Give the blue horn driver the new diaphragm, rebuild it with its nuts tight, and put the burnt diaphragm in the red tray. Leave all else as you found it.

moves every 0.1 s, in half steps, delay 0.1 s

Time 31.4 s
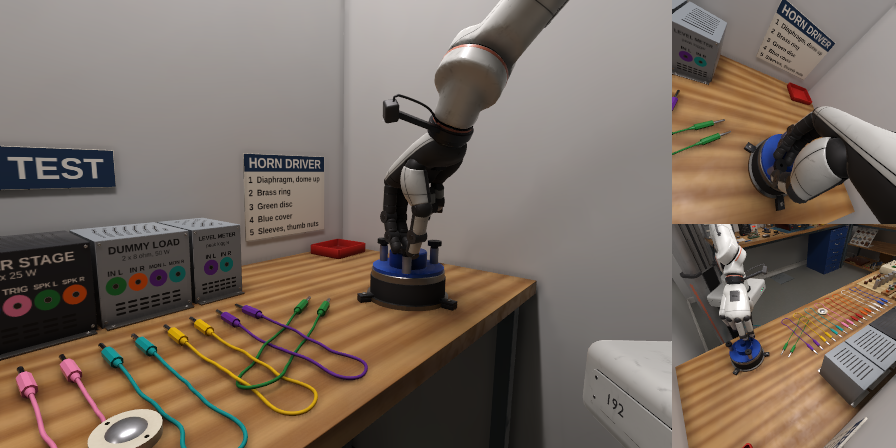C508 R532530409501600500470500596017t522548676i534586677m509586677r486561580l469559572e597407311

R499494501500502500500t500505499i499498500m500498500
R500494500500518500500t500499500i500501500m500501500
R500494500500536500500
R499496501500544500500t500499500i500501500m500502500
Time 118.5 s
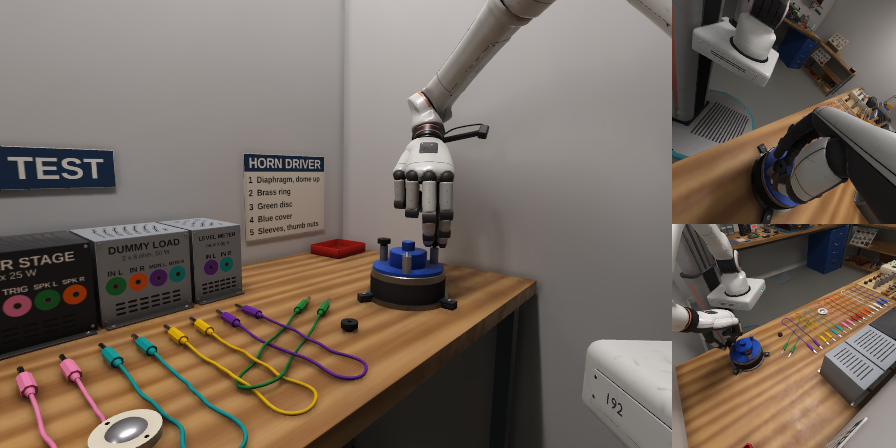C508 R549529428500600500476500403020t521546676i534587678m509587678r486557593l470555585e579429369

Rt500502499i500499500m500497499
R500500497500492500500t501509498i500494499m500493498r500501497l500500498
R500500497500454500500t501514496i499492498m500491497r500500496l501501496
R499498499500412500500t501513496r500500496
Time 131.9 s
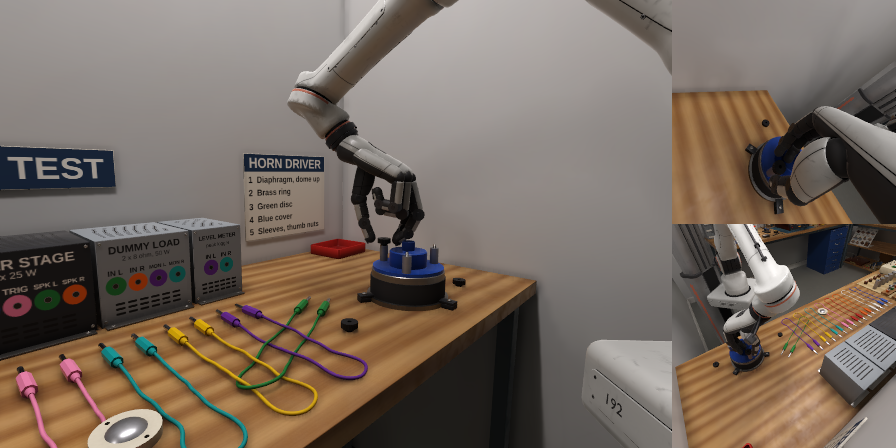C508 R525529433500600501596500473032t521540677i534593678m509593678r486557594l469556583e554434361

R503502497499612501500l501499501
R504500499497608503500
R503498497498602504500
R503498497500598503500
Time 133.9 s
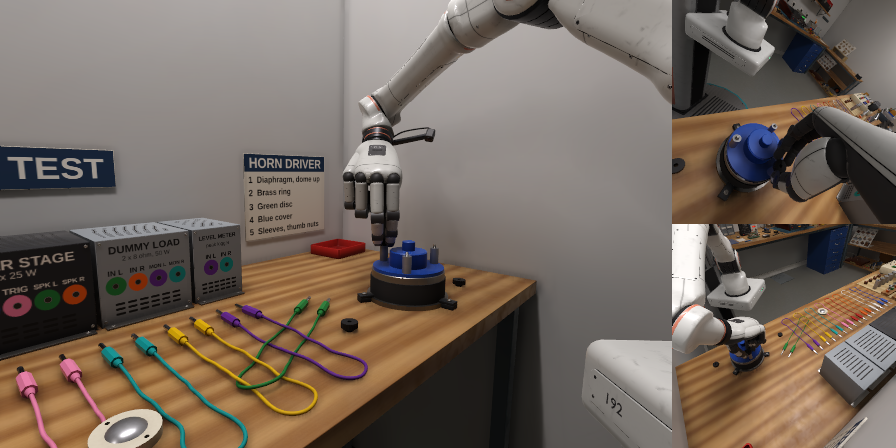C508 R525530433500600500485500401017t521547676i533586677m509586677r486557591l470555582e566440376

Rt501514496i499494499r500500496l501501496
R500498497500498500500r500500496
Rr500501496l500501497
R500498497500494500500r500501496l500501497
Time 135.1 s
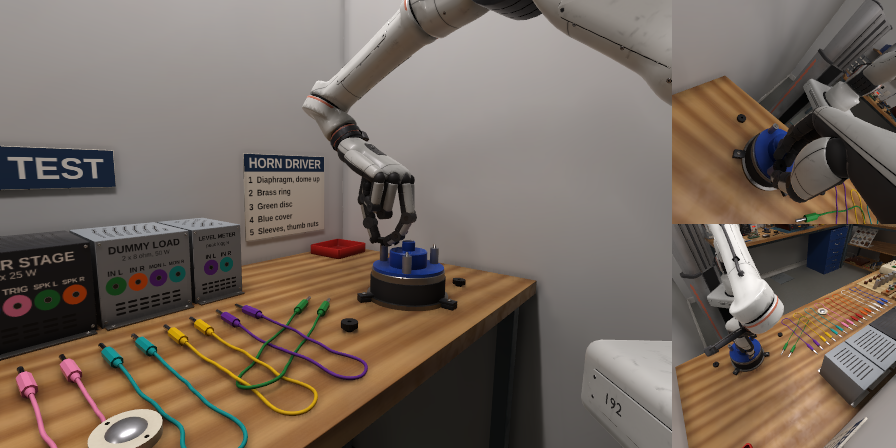C508 R525530433498600499585501448017t522547676i533585677m509585677r486560580l469559572e555440368

R503496497503384497500
R501496499501386499500
R501496499501390499500
R503496497503392500500
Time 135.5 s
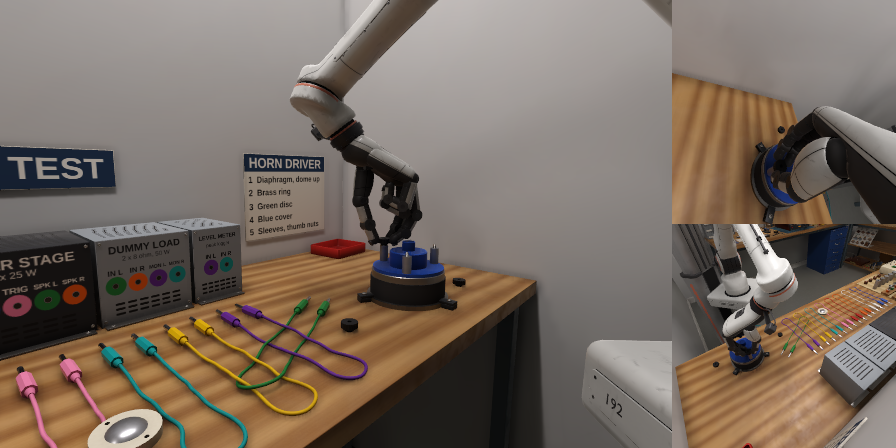C508 R525530433500600499598501520017t521547676i533585677m509585677r486560580l469559572e558426352

R504496499501394501500
R503496500501400501500
R501496499501402501500
R501496499501414501500
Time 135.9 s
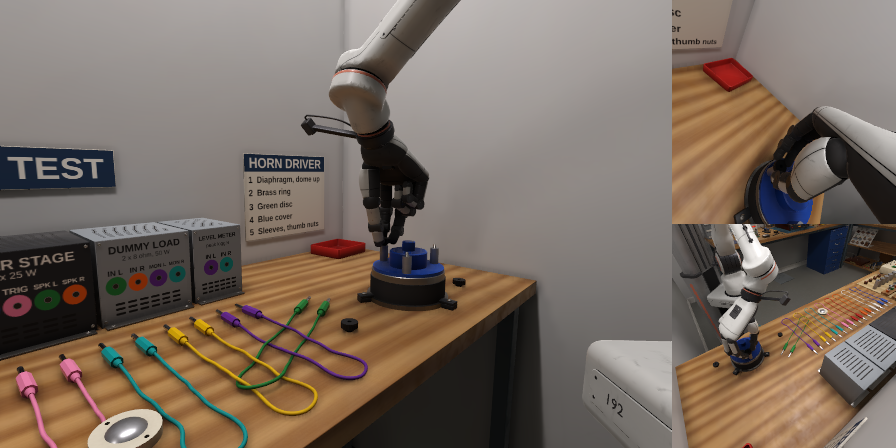C508 R525530432501600498546501589017t521547676i533585677m509585677r486560580l469559572e572414338

R503496500503430503500
R503498500503436503500
R501498499501442501500
R503496500501460501500
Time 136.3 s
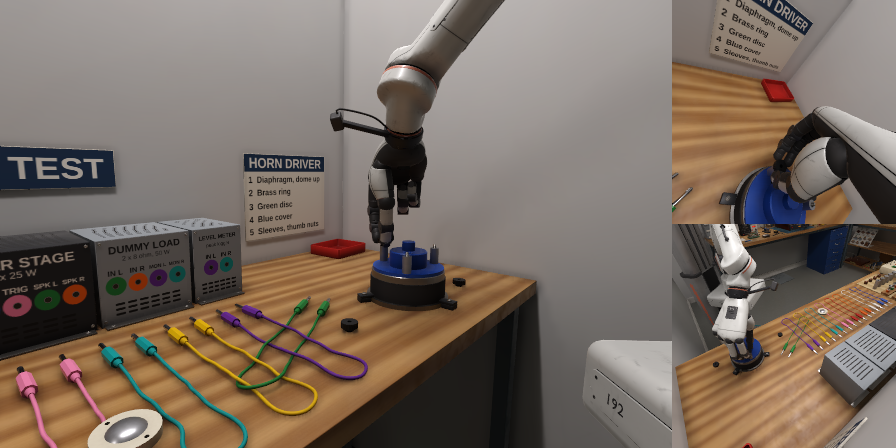C508 R525530432501600499493501600017t521547676i533585677m509585677r486560580l469559572e582410331

R501496501501484504500
hold
hold
Rt499509498i500497500m500497499
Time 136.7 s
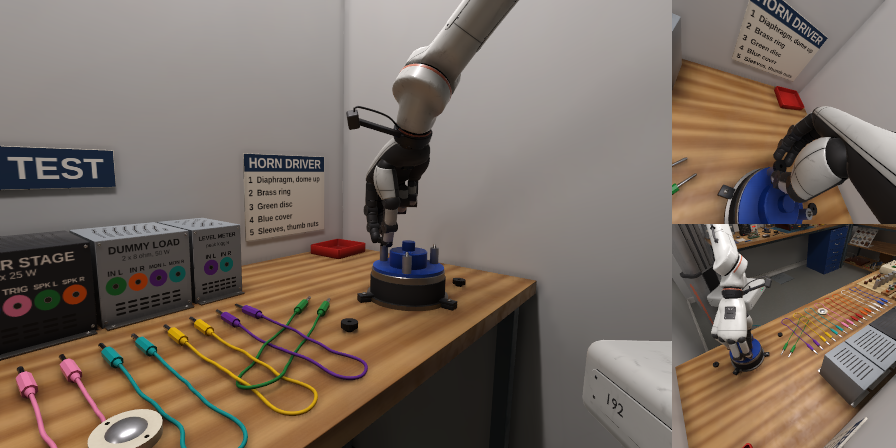C508 R525530432500600500481500598017t521547676i533585677m509585677r486560580l469559572e584410329

R500496500500502500500t500502500i500499500m500499500
R500498500500522500500t500499500i500501500m500501500
R500498500500546500500t500499500i500502500m500501500
R500498500501556499500t500498499m500502499
R500498500501562499500t501498500i500503500m500502500
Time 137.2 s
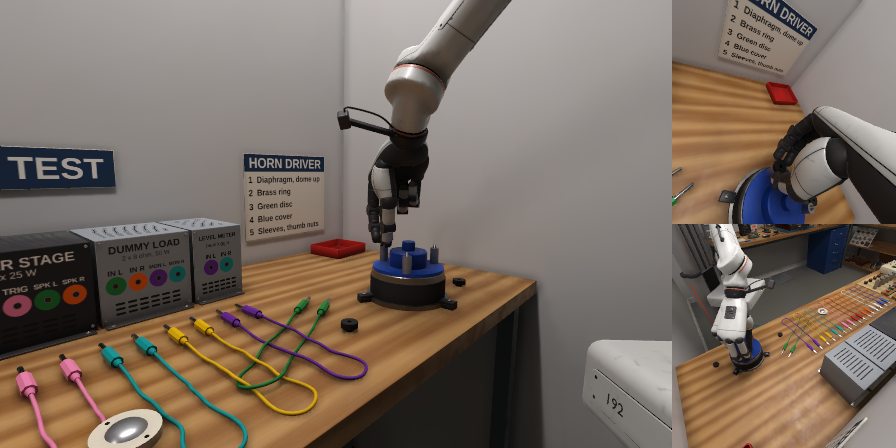C508 R525530432500600499493501600020t521545677i534586678m509586678r486560580l469559572e583410330

R500500500501576499500t501495500i500505500m500505500r500499502l500499502
R500500500500588497500m500505500r500498506l501496504
R500500500499594499500i500503500m500504500r500498505l500499506
R500500500499604499500r500498509l501499504
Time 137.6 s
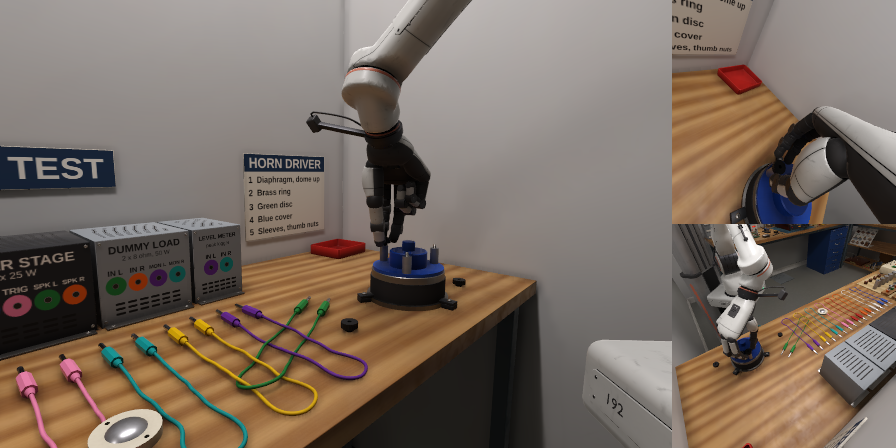C508 R525529433500600500551500586030t521540677i534591678m509591677r486559582l469558574e574413336

R500502500499606499500i500501500l500501505
R499504499499606499500r500499506
R501502499499608499500l500500502
R501502499497612500500r500500502l500500502
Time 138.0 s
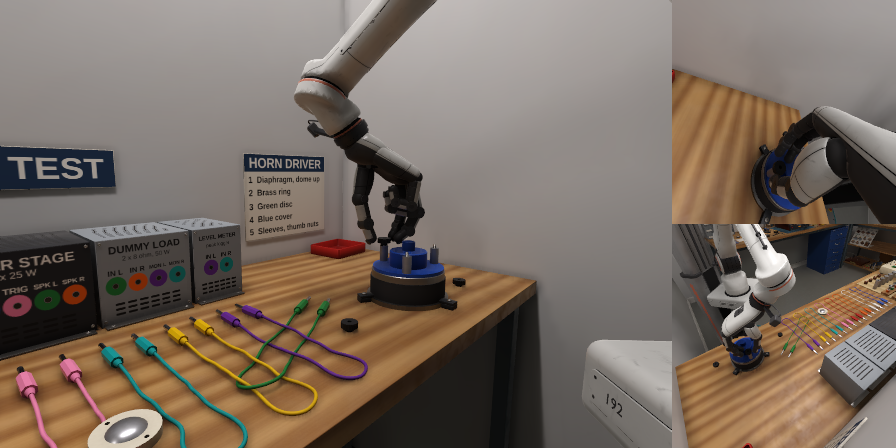C508 R525529433499600501594500533032t521540677i534593678m509593677r486557591l469557580e559424351

R501502499497616500500
R503502500497614500500l501499502
R504502499499612501500
R504502499500608503500
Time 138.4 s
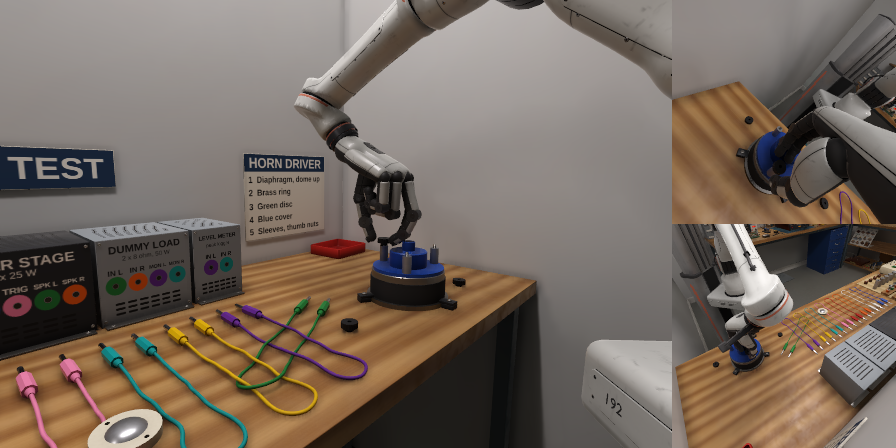C508 R525529433501600501587500451032t521539677i534593678m509593677r486557593l469557583e554439367

R503500497498604504500l501499501
R501498499498600504500
R503496500500594503500
R501496499500570503500
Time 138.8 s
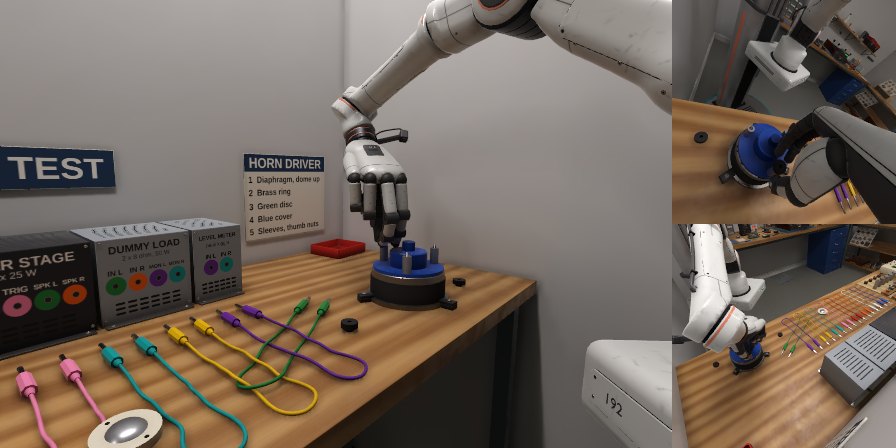C508 R525530433501600500516500401032t521539677i534593678m509593677r486557594l470556584e561443376

hold
R501498499501506504500
hold
R501498499500500503500t500501500
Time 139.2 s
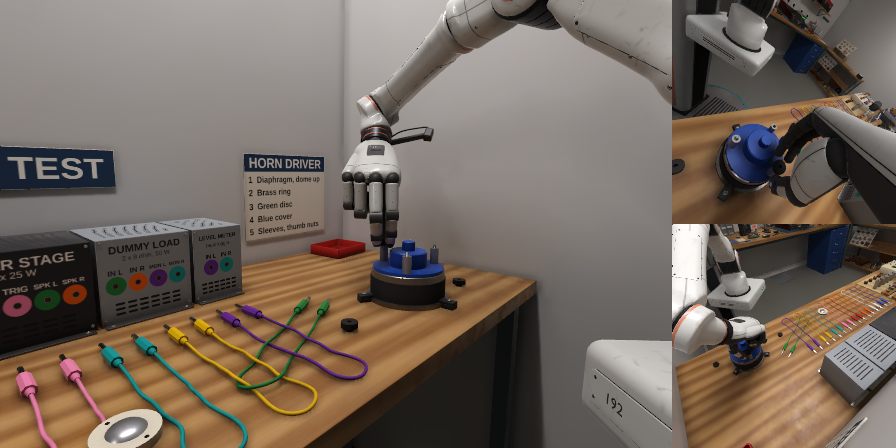C508 R525530433501600500485500401032t521539677i534593678m509593677r486557594l470555584e566440376

R501498499t500506500i500495500m500495500
Rt500507500i500493500m500494500
Rt500504499i500499500m500499500r500500499
Rt500499500i500499500m500499500r499500500
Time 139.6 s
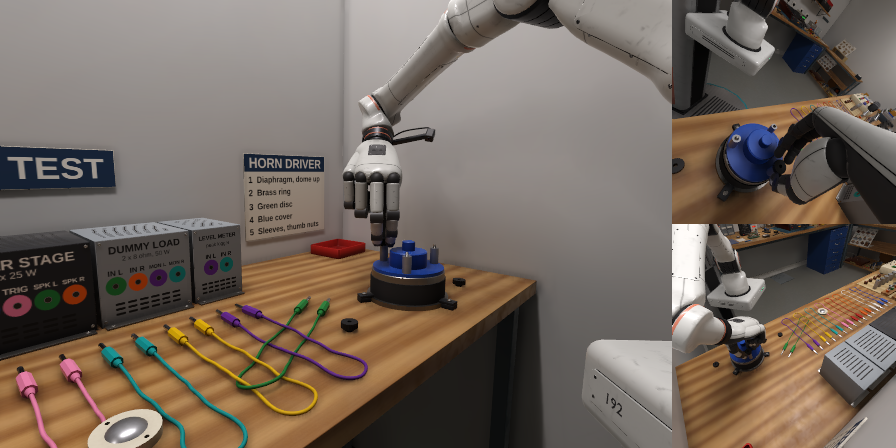C508 R525530433500600500485500401026t521543677i534590678m509590678r486557594l470555584e566440376

Rt500499500i500496500m500496500
Rt500499500i500496500m500496500r500500501
Ri500496500m500496500
Rt500505499i499499499m500500499r500501499
Rt501510498i499497499m500498499r500500496l500500496
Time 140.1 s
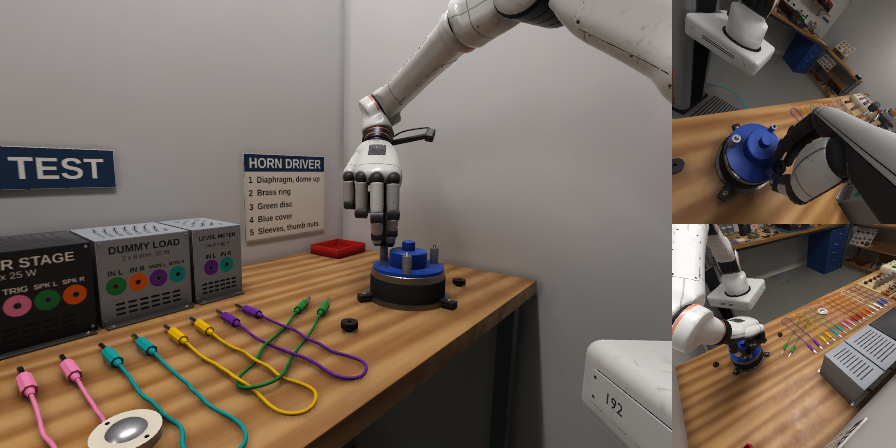C508 R525530432500600500485500401021t521543676i534585678m509585678r486557594l470555584e566440376

Rt500507499i499498499m500499499r500500496l501500496
Rt501507498i500497499m500498499r500500496l501501496
Rt501507498i499496499m500497499r500500496l501501496
Rt501508498r500500496
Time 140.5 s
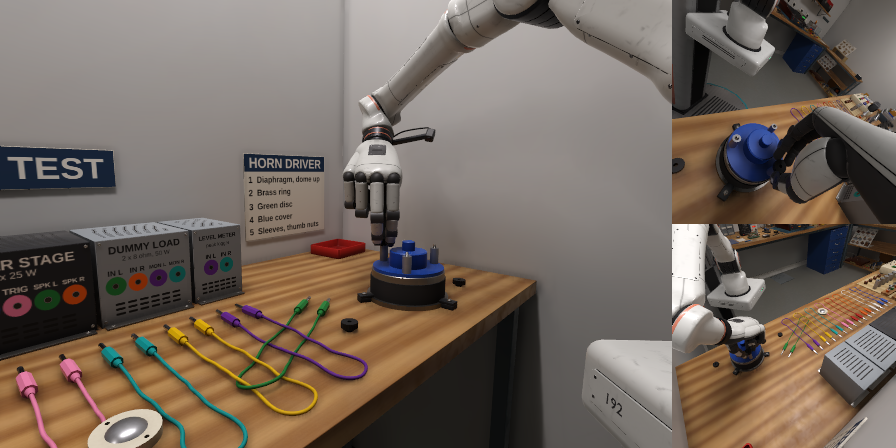C508 R525530433500600500485500401019t521546676i534585678m509586677r486557589l470556580e566440376

Rt501509498i499495499m500496499r500501496l500501497
R500498497500476500500r500501496l500501497
R500498497500438500500r500501496l500501497
R500498497501414499500t500510497m500496498r499501496l500501497
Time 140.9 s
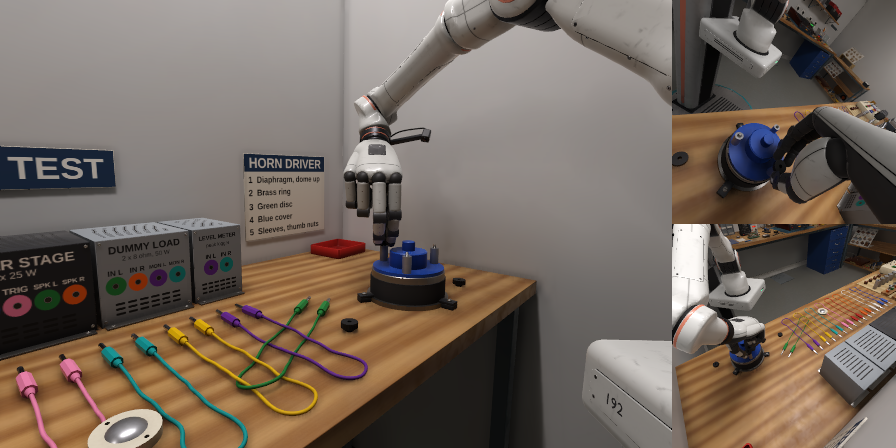C508 R525530433499600500498500400018t522546676i533585678m509585677r486557584l470557576e565441376

R501498499500402497500t500512497i499494498m500495498
R501498499500396497500t500514496i499493497r499502498l500501498
R501498499500392497500l500501499
R501498499500386497500i499493498r500502499
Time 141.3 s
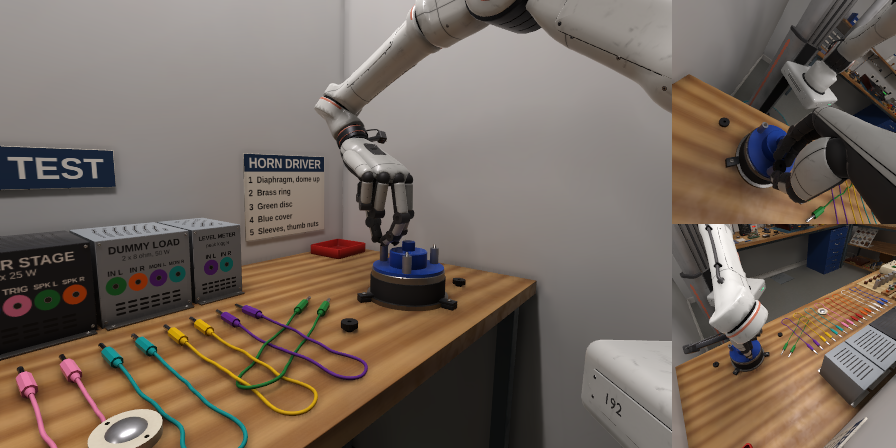C508 R525530433498600500567501426017t522546676i533585677m509585677r486559580l469559573e557442372

R501498499500386497500r500502499
R501496499503384497500
R501496499503388497500
R501496499501388499500
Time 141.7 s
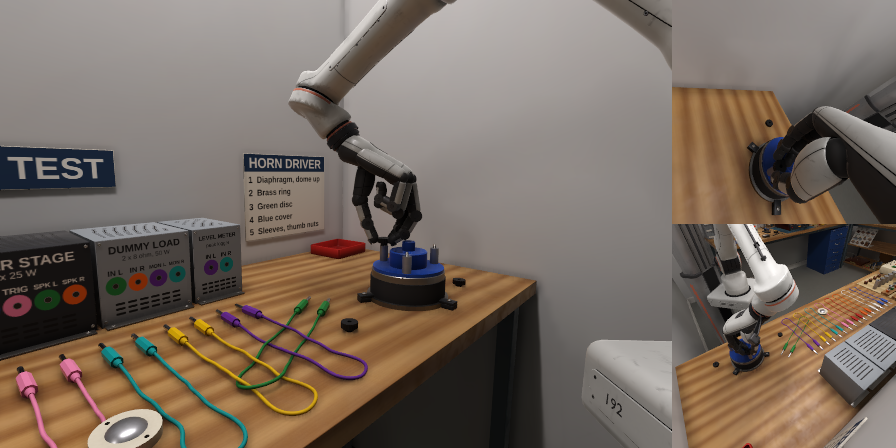C508 R525530433499600499600501502017t521546676i533584678m509585677r486561580l469559572e556431358

R503496500501392501500
R503496500501396501500
R501496499503400500500
R501498499503402500500
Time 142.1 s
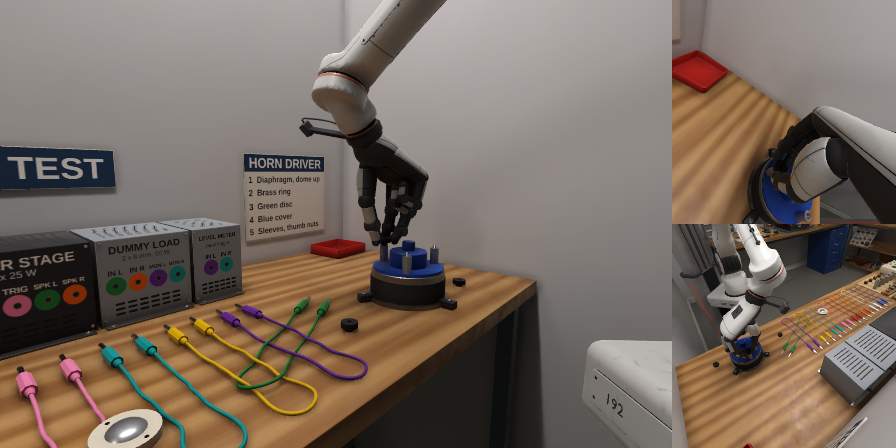C508 R525530432501600498567501574017t521546676i533584678m509584677r486561579l469559572e567417342

R501498499503408503500
R501496499501426504500
R501496499500438503500
R501498499500442503500
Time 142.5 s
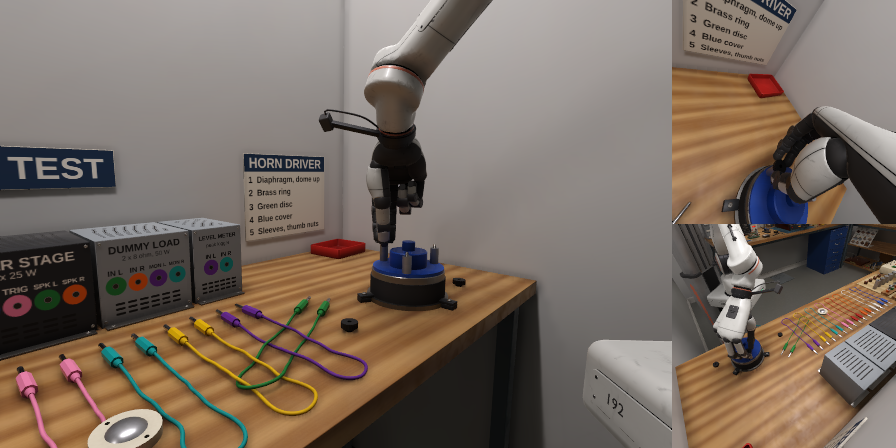C508 R525530432501600499515500599017t521546676i534584678m509585677r486561579l469559572e580411332

R501498499500452503500
R501498501501476501500
R501498501501494501500
hold
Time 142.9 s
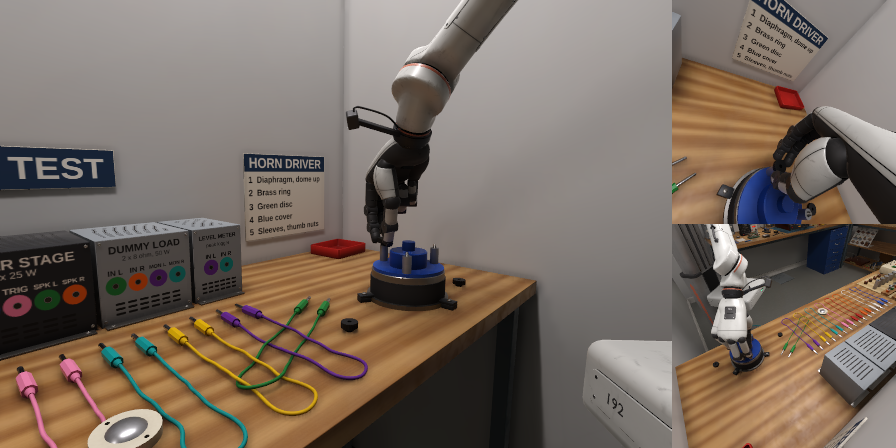C508 R525530432501600500481500598017t521546676i534584678m509585677r486561579l469559572e584410330

R500498500t501512497i499495498
Rt501507498i499497499m500497499
Rt500501500i500499500m500499500
R500498500500508500500t500499500i500501500m500501500
R499498499500530500500t500499500i500501500m500502500
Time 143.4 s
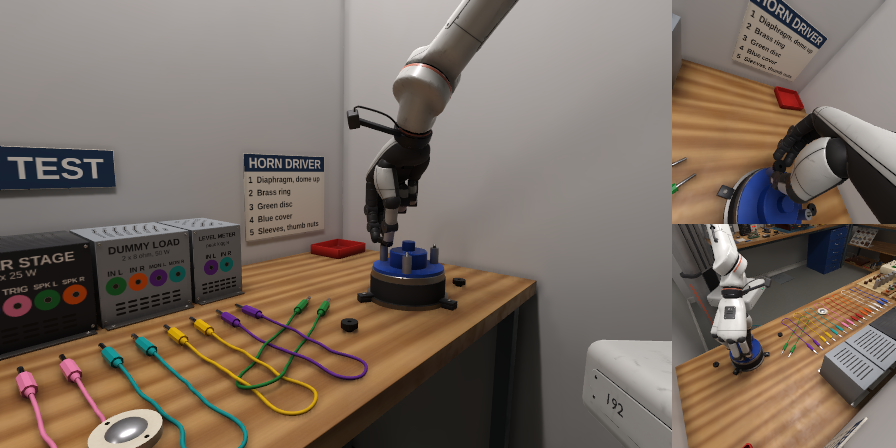C508 R525529432501600500482500598019t521545677i534585678m509585678r486561579l469559572e585409329

R500498500500550500500t500499500i500502500m500502500
R500498500501558499500t500498500i500503500m500503500
R501500499501564499500t500495500i500506500m500506500r500499502l501498503
R500500500501578499500i500506500r500499505l501497504
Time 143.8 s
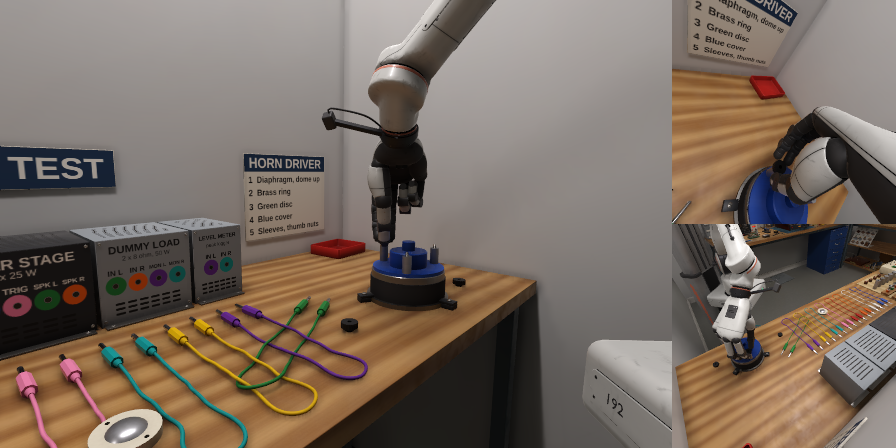C508 R525529433500600500518500598024t521543677i534588678m509588678r486561580l469559572e581410331

R500500500499592499500t500498500r500498505l501498508
R500500500499596499500r500498509l501499507
R501502499499598499500
R501502499497602497500r500499507l500500502
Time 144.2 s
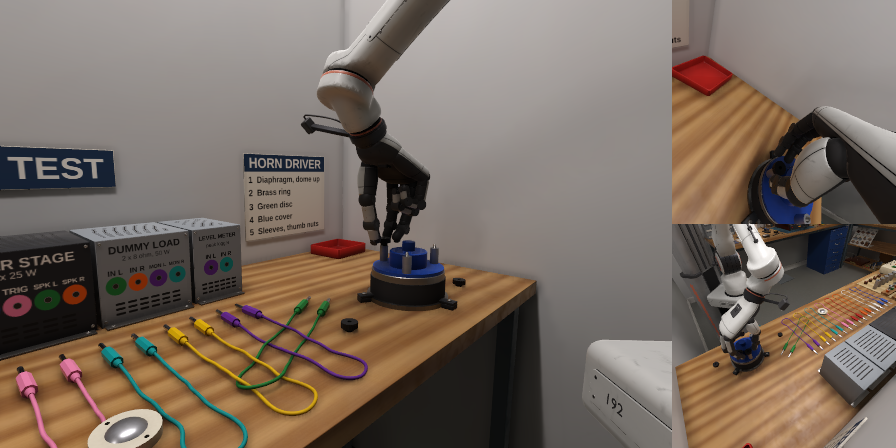C508 R525529433499600501577500564032t521540677i534593678m509593678r486558589l469556581e569416340

R500502497497608497500r500500503l500500502
R500502497499608499500r500500502
R501502499499612499500l501500502
R501502499497616500500l501499501
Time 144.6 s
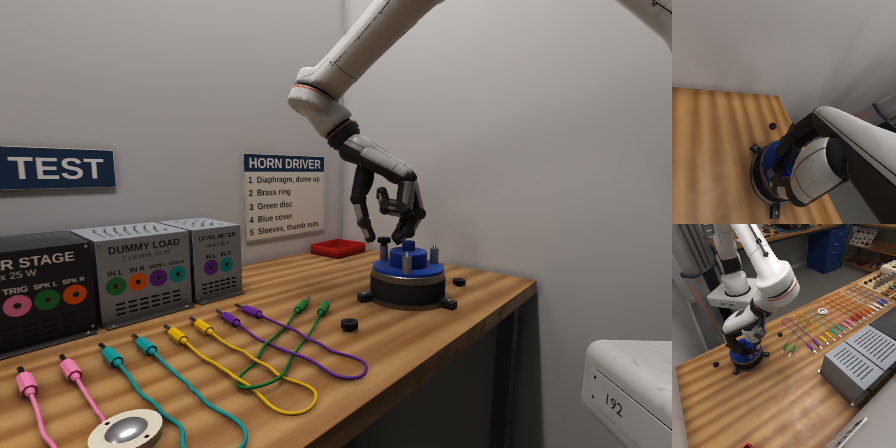C508 R525529433500600501599500488032t521540677i534593678m509593678r486557593l469556583e556428356

R503502497497614503500
R503502497499612501500
R503500497499608501500
R501500499500604503500
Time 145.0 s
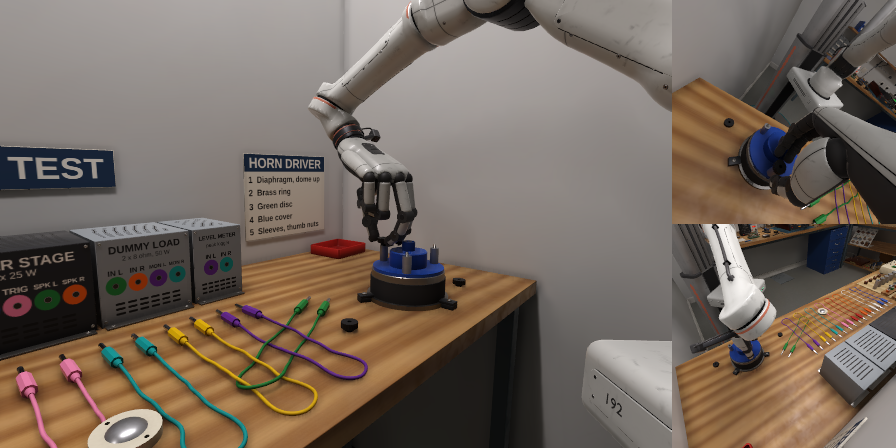C508 R525530433501600501557500418032t521540677i534593678m509593678r486557594l470555584e555442371

R504496499500600503500
R503496497498590504500
R501496499498562504500
R501496499
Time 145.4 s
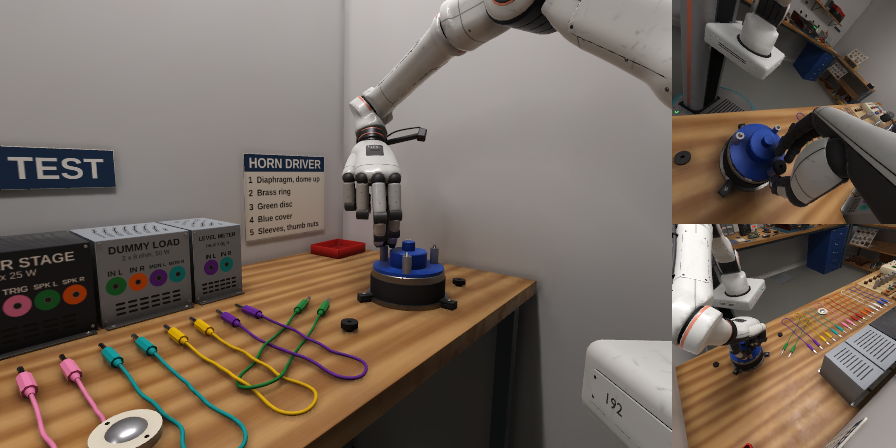C508 R525530433502600500490500401032t521540677i534593678m509593678r486557594l470555584e564442376

R501498499501504504500
hold
hold
R500498497t500502500i500499500m500499500
